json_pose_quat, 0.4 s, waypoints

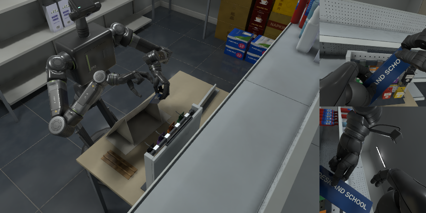R 475 -50 460, 92 4 -39, 21 79 58, 75, tips 15 2 124, 23 91 125, 7 91 125, -10 40 66, -21 39 60. L 499 13 370, 19 -71 -68, -98 -17 -9, 0, tips 19 -57 116, 23 -70 125, 4 -66 123, -9 -33 67, -20 -34 61. Base. Camera 1098 -740 1279, -43 55 -71, 79 61 0
{"right": {"position": [0.475, -0.050, 0.460], "rotation": [0.518, 0.261, 0.790, 0.198], "gripper": 0.075, "thumb": [0.015, 0.002, 0.124], "index": [0.023, 0.091, 0.125], "middle": [0.007, 0.091, 0.125], "ring": [-0.010, 0.040, 0.066], "little": [-0.021, 0.039, 0.060]}, "left": {"position": [0.499, 0.013, 0.370], "rotation": [0.223, 0.689, -0.605, 0.330], "gripper": 0.000, "thumb": [0.019, -0.057, 0.116], "index": [0.023, -0.070, 0.125], "middle": [0.004, -0.066, 0.123], "ring": [-0.009, -0.033, 0.067], "little": [-0.020, -0.034, 0.061]}, "base": [0.000, 0.000, 0.000]}

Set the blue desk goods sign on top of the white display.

{"right": {"position": [0.457, -0.130, 0.490], "rotation": [0.437, 0.307, 0.837, 0.116]}, "left": {"position": [0.506, 0.011, 0.374], "rotation": [0.207, 0.689, -0.616, 0.320], "thumb": [0.020, -0.071, 0.107], "index": [0.023, -0.062, 0.123], "middle": [0.005, -0.058, 0.120], "ring": [-0.010, -0.034, 0.066], "little": [-0.019, -0.035, 0.060]}}
